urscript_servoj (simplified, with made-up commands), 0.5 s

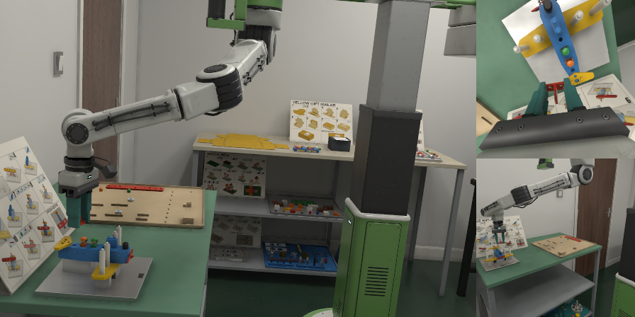R joints -82 73 102 65 -80 -72 29, 726 389 123, 0 -1 -100, 25 97 -1, 33. Torso joints 607. Base. Camera 383 1546 528, -2 -98 -20, -100 0 7
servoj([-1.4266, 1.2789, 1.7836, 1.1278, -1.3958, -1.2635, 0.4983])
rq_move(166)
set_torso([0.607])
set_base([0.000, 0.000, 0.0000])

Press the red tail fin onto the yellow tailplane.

servoj([-1.3295, 1.2540, 1.7246, 0.8665, -1.4166, -1.2519, 0.4179])
rq_move(255)
set_base([0.000, 0.000, 0.0002])
